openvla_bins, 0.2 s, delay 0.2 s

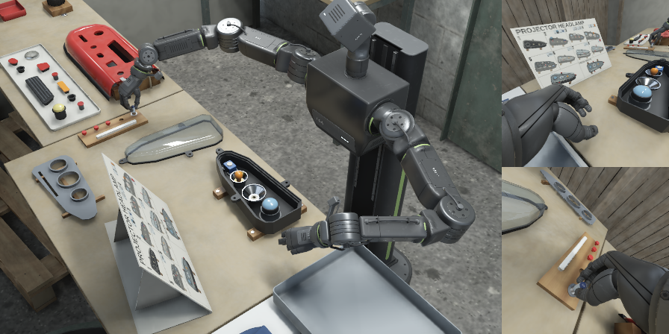R -421 -213 2144, 2 74 67, -81 40 -42, 6, tips 13 28 104, 20 47 105, 6 46 106, -8 34 53, -18 33 49. L 115 187 1568, -3 26 96, 99 -9 6, 24, tips 13 -21 105, 20 -58 106, 5 -57 105, -8 -34 55, -18 -32 50. Base. Camera 1311, -3 -74 -67

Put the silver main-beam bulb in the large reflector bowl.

128 125 125 128 128 128 0 128 128 128 128 128 128 128 128 128 128 128 128 128 127 127 128 128 128 128 128 128 76 128 128 128 128 128 128 128 128 128 128 128 128 128 128 128 128 128 128
